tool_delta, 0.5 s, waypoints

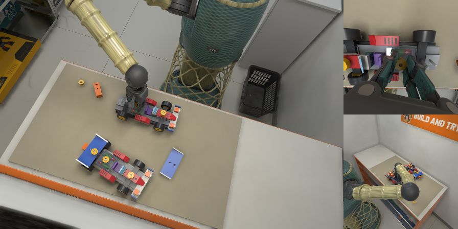R -51 994 488, -1 100 -1, -85 0 53, 22. Base. Camera 1083, 10 91 41, 99 -11 0

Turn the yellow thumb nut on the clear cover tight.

R500500499499500616478 B500500500
